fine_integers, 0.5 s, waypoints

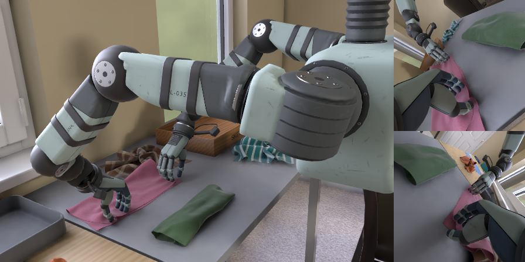R 535 -62 757, 2 8 -100, 2 100 8, 24, tips 12 21 104, 18 58 105, 3 58 105, -10 58 102. L 534 163 755, 0 -7 -100, -3 100 -7, 32, tips 12 -15 104, 18 -60 105, 3 -60 105, -10 -60 102. Base. Camera -79 681 1223, 55 -77 -33, -82 -57 -4
53470,-6159,75702,257,31181,1229,2392,1242,2125,10438,1758,5782,10520,331,5771,10500,-1026,5801,10210,53367,16285,75531,449,-31375,1088,3193,1242,-1520,10376,1768,-5976,10524,331,-5972,10527,-1046,-5999,10217,0,0,0

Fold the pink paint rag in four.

53527,-6699,75692,261,31186,1205,4145,1231,1089,10438,1763,6874,10532,327,6738,10509,-1029,6807,10218,53324,16818,75390,451,-31363,1120,5531,1330,-101,10401,1771,-6965,10523,330,-6963,10531,-1049,-7021,10220,-3,5,1
